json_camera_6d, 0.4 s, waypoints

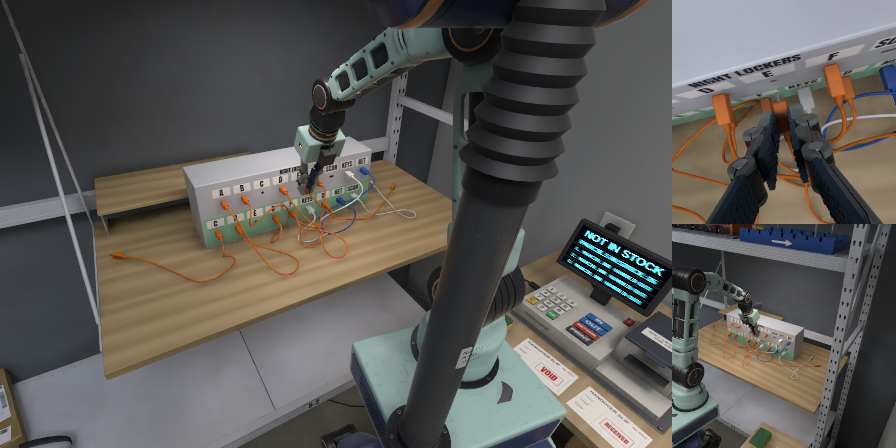R -75 -98 935, -26 56 79, 85 -26 46, 12. Camera 583, 4 -83 -56
{"arm": {"position": [-0.075, -0.098, 0.935], "rotation": [-0.461, -0.789, 0.406, 0.850, -0.261, 0.458], "gripper": 0.012}}

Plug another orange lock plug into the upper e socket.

{"arm": {"position": [-0.083, -0.106, 0.944], "rotation": [-0.459, -0.794, 0.399, 0.848, -0.257, 0.464], "gripper": 0.000}}
